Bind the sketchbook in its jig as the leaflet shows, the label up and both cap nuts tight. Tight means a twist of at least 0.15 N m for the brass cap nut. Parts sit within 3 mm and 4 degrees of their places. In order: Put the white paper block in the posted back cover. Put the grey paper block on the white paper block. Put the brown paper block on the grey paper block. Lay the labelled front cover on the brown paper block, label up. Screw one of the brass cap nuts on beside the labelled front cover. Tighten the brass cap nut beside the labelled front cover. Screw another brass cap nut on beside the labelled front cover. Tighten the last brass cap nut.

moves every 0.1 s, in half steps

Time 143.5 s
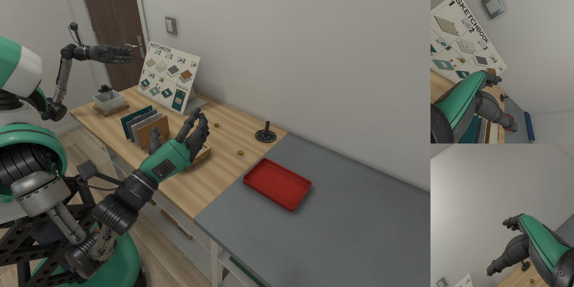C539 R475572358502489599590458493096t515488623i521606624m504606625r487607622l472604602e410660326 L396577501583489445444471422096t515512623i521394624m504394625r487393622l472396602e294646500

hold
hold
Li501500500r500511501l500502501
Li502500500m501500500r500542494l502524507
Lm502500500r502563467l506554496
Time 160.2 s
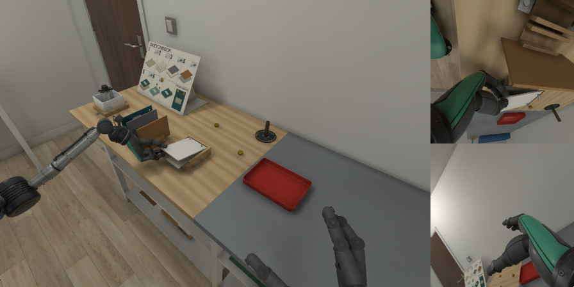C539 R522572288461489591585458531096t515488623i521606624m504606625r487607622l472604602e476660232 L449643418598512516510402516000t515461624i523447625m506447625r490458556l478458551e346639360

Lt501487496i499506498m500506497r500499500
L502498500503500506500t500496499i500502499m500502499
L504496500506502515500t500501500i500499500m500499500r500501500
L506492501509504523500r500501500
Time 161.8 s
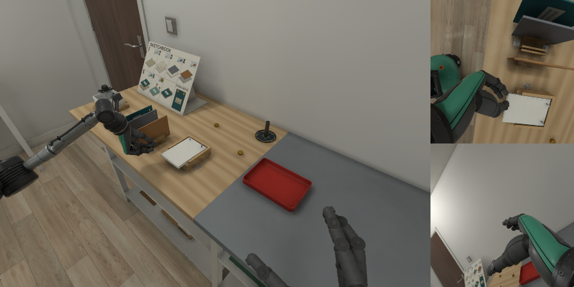C539 R522572288461489591585458531096t515488623i521606624m504606625r487607622l472604602e476660232 L439637415580557520559420489010t515466624i524441625m506440625r490459559l478460553e348624366

L470466500530510522500m500499500r500500506
L465470510530510522500t500501500
L462476518530508520500r500500504l500500502
L459482527530508520500
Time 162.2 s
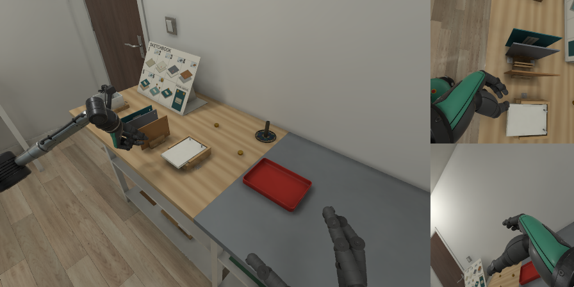C539 R522572288461489591585458531096t515488623i521606624m504606625r487607622l472604602e476660232 L431631417573563528569435468012t515467624i524440625m506439625r490460564l479461557e343620368

L456488533530508520500l500500502
L456492535530508520500r500500501
L454492535532508520500e457488503
L453490537532508522500e455486503
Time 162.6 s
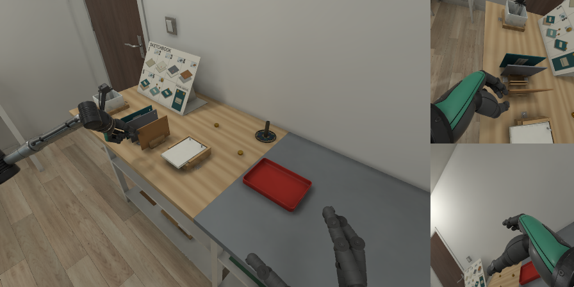C539 R522572288461489591585458531096t515488623i521606624m504606625r487607622l472604602e476660232 L420629426564565540575458449012t515467624i524440625m506439625r490460566l478461559e335618369

L453490537530508520500
L454492535530508520500
L453492537530508520500
L455492537530508520500
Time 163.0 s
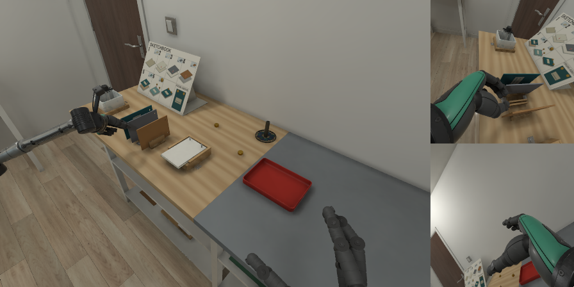C539 R522572288461489591585458531096t515488623i521606624m504606625r487607622l472604602e476660232 L410627434557564551576482437012t515467624i524440625m506439625r490460566l478461559e326617368

L458494533530508520500
L465496526524506515500
L476496517517504510500
L487496511507502505500
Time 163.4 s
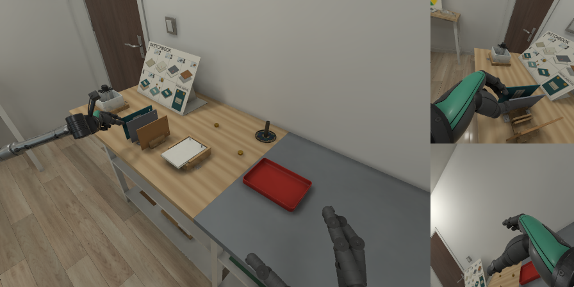C539 R522572288461489591585458531096t515488623i521606624m504606625r487607622l472604602e476660232 L403626439554562558574499433012t515467624i524440625m506439625r490460566l478461559e319617367

hold
L500500500500500500500
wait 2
L506504503
L509510509e508496503
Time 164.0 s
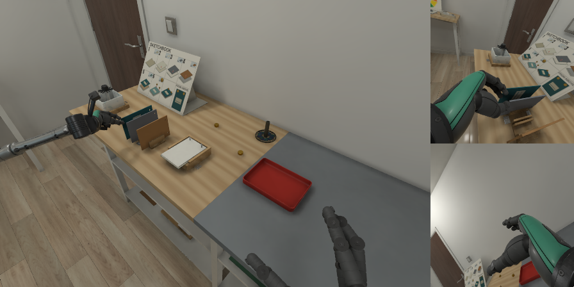C539 R522572288461489591585458531096t515488623i521606624m504606625r487607622l472604602e476660232 L403626440553562558574500432012t515467624i524440625m506439625r490460566l478461559e319617367

L514516516
L518518520
L518522518500502500500
L516520516
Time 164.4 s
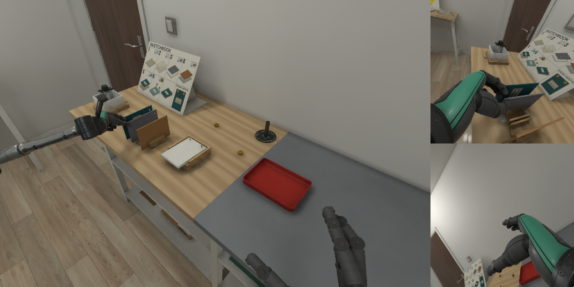C539 R522572288461489591585458531096t515488623i521606624m504606625r487607622l472604602e476660232 L407630444554562558573500432012t515467624i524440625m506439625r490460566l478461559e322618368

L512514516
L511510511
L505506505
hold
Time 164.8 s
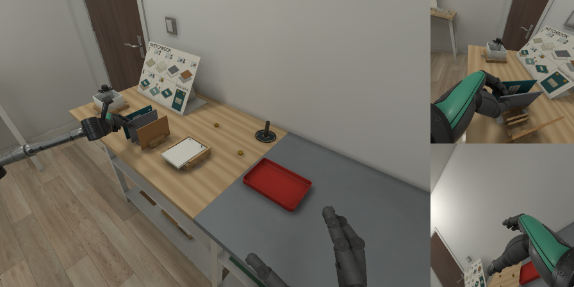C539 R522572288461489591585458531096t515488623i521606624m504606625r487607622l472604602e476660232 L409633446554562557573500432012t515467624i524440625m506439625r490460566l478461559e325619368

hold
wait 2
Lt500496500i500504500m500504500
hold
Lt500496500i500505500m500504500
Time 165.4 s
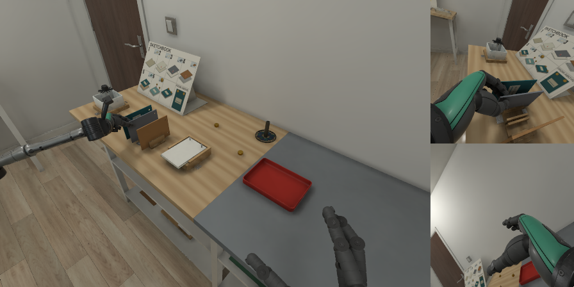C539 R522572288461489591585458531096t515488623i521606624m504606625r487607622l472604602e476660232 L409633446554561558573500432006t515464624i524443625m506443625r490460566l478461559e325619368

Lt500496500i500505500m500504500
Li500505500m500504500
Lt499500500m500504500
Lt500496498i499502499m500501499
Lt501488496i498505498m500503498r500500498l500500499
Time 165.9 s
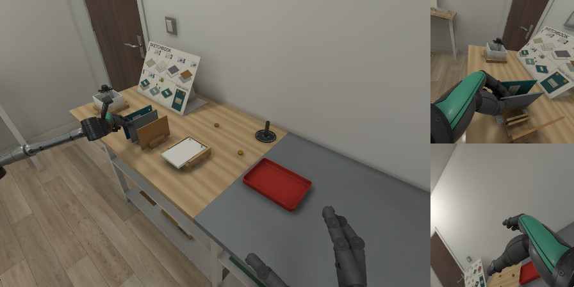C539 R522572288461489591585458531096t515488623i521606624m504606625r487607622l472604602e476660232 L409633446554561558573500432001t515463624i524447626m506446625r490460566l478461559e325619368

Lt502480492i498508496m500506496r500500497l501500497
Li498509496m500508496r500500497
Lt502481493i497510496r500500497l501499497
Lt502482493m499508496r500500497
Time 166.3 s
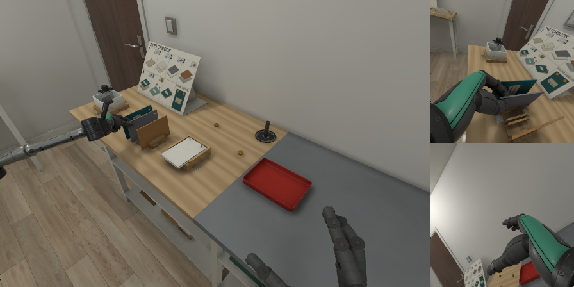C539 R522572288461489591585458531096t515488623i521606624m504606625r487607622l472604602e476660232 L409633446554561558573500432000t515461624i524447625m507446625r490460562l479460556e325619368

L500492500r500500497l500500498
L500482500i498510496r500500497l500500498
L500462500
L500440498r500499497l500499498
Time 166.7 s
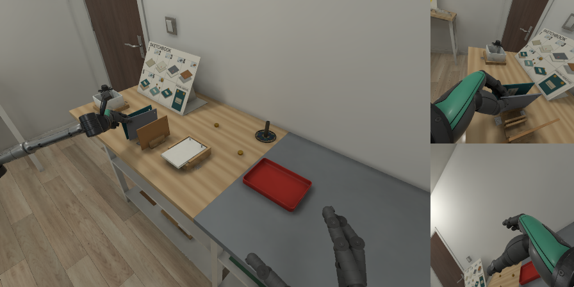C539 R522572288461489591585458531096t515488623i521606624m504606625r487607622l472604602e476660232 L409627446554561558573500432000t515460624i523447625m506446624r490460559l479460553e325617368

L498420496496500496500e507466507
L495404495489500489500e505458507
L493404493484498482500r499499499l500499499e507460507
L495416489478498477500
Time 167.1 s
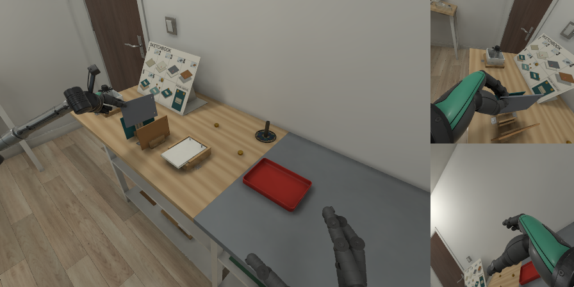C539 R522572288461489591585458531096t515488623i521606624m504606625r487607622l472604602e476660232 L409608445559561553573487433000t515460624i523447625m506446624r490458557l478458551e327610369

L504436486477500475500
L516460482475500473500r500498499
L527486477475500473500
L533500476475500473500
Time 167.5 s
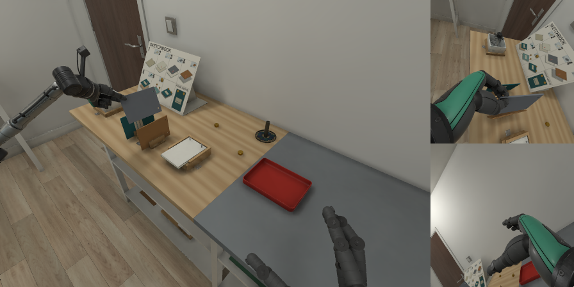C539 R522572288461489591585458531096t515488623i521606624m504606625r487607622l472604602e476660232 L413601440571557542568461438000t515460624i523447625m506446624r490457556l478458551e331607370

L537510474475498473500
L539514472473498473500
L539516472473500473500
L539516472475500473500e514514498
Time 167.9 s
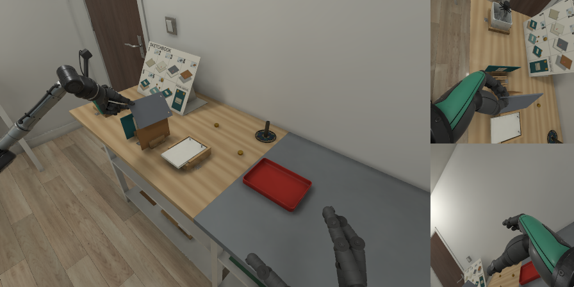C539 R522572288461489591585458531096t515488623i521606624m504606625r487607622l472604602e476660232 L422604434581549532558437449000t515460624i523447625m506446624r490457556l478458551e336610370

L539516472475498473500e512514497
L540514470475498471500
L540518470473500473500
L541516473475500473500
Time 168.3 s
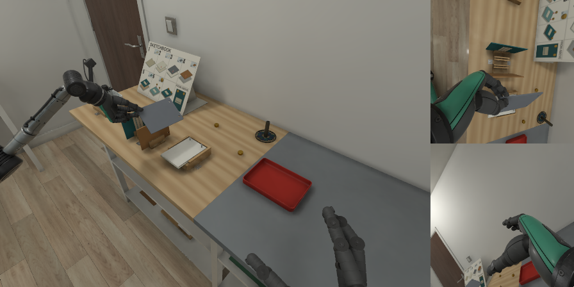C539 R522572288461489591585458531096t515488623i521606624m504606625r487607622l472604602e476660232 L431607428589537525544418464000t515460624i523447625m506446624r490457556l478458551e339614369

L541518473475500473500
L539524472475500471500
L537534474475500471500
L535544476475498473500
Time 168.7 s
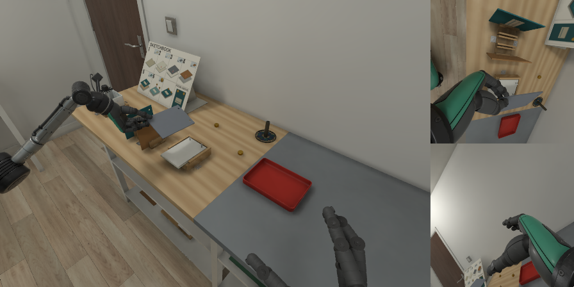C539 R522572288461489591585458531096t515488623i521606624m504606625r487607622l472604602e476660232 L440613422596522520526405481000t515460624i523447625m506446624r490457556l478458551e341622368

L535560478475498473500
L532580482477500475500e492558479
L526590487478500477500
L517586492482500482500
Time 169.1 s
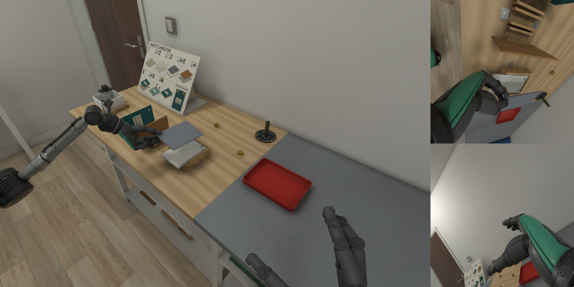C539 R522572288461489591585458531096t515488623i521606624m504606625r487607622l472604602e476660232 L446629418598509518509400498000t515461624i523447625m506446624r490457556l478458551e341633363

L511570495487500486500
L506548497493500491500
L504526496496500496500
hold
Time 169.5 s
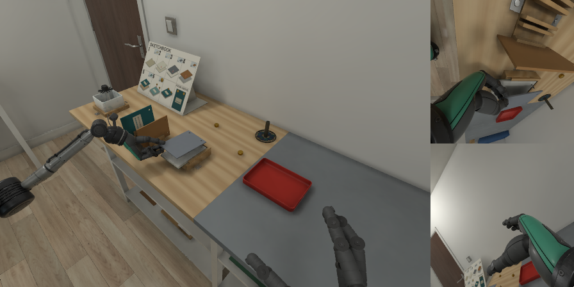C539 R522572288461489591585458531096t515488623i521606624m504606625r487607622l472604602e476660232 L448638417598504518503400503000t515461624i523447625m506446624r490457556l478458551e340640360

hold
hold
hold
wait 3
L498504500498498496500
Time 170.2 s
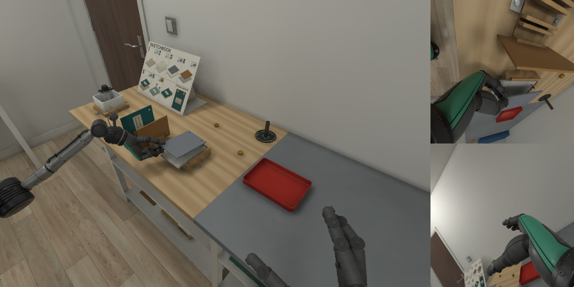C539 R522572288461489591585458531096t515488623i521606624m504606625r487607622l472604602e476660232 L448638417598504518504400503000t515461624i523447625m506446624r490457556l478458551e341640360

L498508500495498493500
L498512500495498493500
L500510500495498495500
L500508500
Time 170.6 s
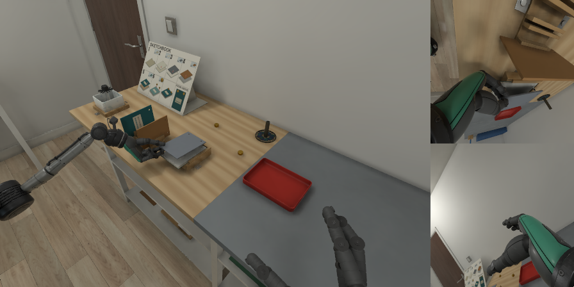C539 R522572288461489591585458531096t515488623i521606624m504606625r487607622l472604602e476660232 L448640417598501519499400507000t515461624i523447625m506446624r490457556l478458551e340642358

L500506500496500502500
L500504500496500504500
L500500500496500504500
L500500500496500504500
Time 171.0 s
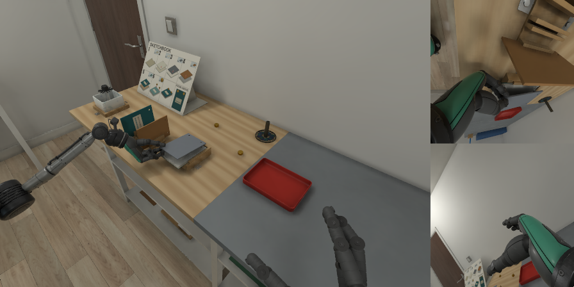C539 R522572288461489591585458531096t515488623i521606624m504606625r487607622l472604602e476660232 L448641418598503519501401510000t515461624i523447625m506446624r490457556l478458551e341642359

L502500500496500504500
L502500500493500505500
L502502500491500507500
L502500502491500509500
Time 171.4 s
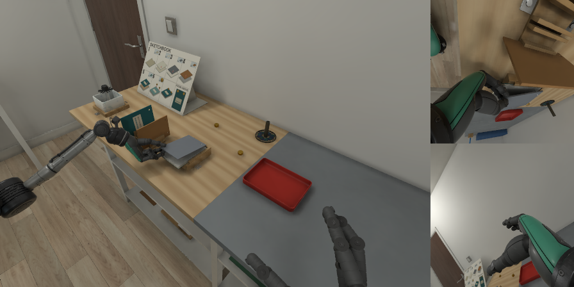C539 R522572288461489591585458531096t515488623i521606624m504606625r487607622l472604602e476660232 L448642418598508519505401515000t515461624i523447625m506446624r490457556l478458551e343640360

L502500502493500509500
L502500500495500505500
hold
hold
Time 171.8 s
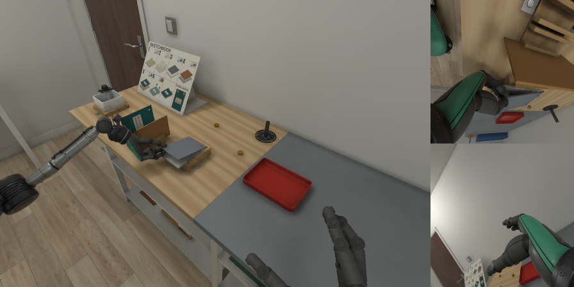C539 R522572288461489591585458531096t515488623i521606624m504606625r487607622l472604602e476660232 L448642418597513519509402519000t515461624i523447625m506446624r490457556l478458551e345638361

L500496500503502506500t502487495i499507497m499506497
L502494500507504513500t501495499i500502499m500502499
L504492498512506521500t500501500i500499500m500499500
L504492498515508530500t500501500i499499500
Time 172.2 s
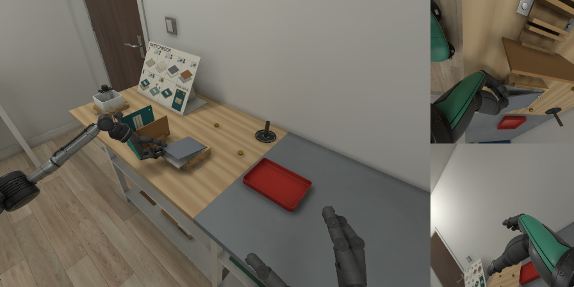C539 R522572288461489591585458531096t515488623i521606624m504606625r487607622l472604602e476660232 L448642418596521517519403514001t515462624i524446626m506445625r490457556l478458551e346634362

L506494499512508534500t500502500i499499500m500498500
L504500498506506535500t500502500i500498500m500497500
L496504498500502532500t500504500i500496500m500496500
L488506497499500526500t500502500
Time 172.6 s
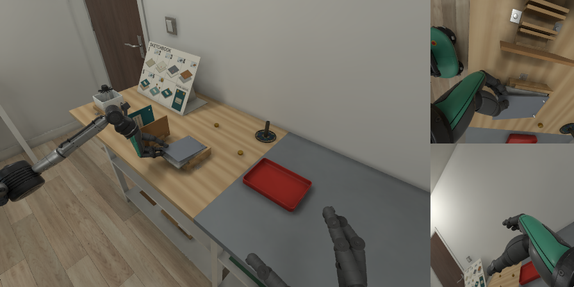C539 R522572288461489591585458531096t515488623i521606624m504606625r487607622l472604602e476660232 L449643418589543514542410507007t515465624i524443626m506442625r490457556l478458551e353626364

L480504496498500516500
L472500495501500508500e481496506
L469484492509502509500
L469470486518506514500i500501500
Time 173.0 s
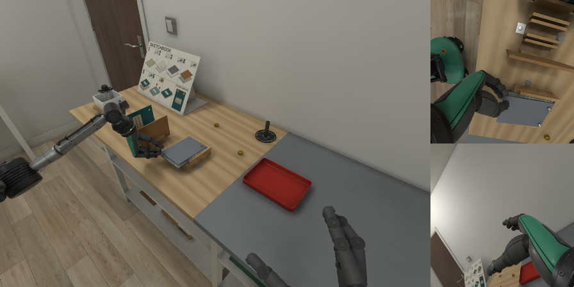C539 R522572288461489591585458531096t515488623i521606624m504606625r487607622l472604602e476660232 L443642417585551515551414505010t515466624i523441626m506440625r490457556l478458551e351624365

L472458485526508517500i500499500r500501502l500501501
L474454485528508519500t500501500m500499500r500502506l500501503
L475458489530508522500r500501504l500501503
L474464495530510522500r500502506l501502505
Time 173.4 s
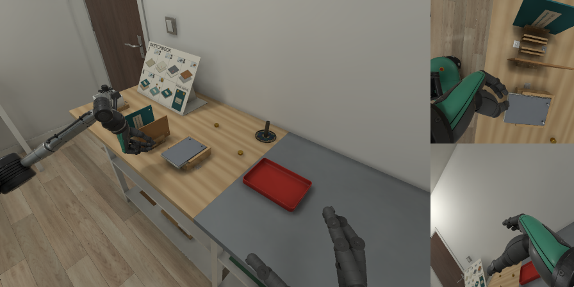C539 R522572288461489591585458531096t515488623i521606624m504606625r487607622l472604602e476660232 L437634414578559522562423484011t515466624i523440626m506440625r490458560l478459554e346621367

L476470501530510520500t500501500l501501503
L475478505530508520500l500500503
L475484509530508520500r500500502l500500502
L474488515530508520500r500500502
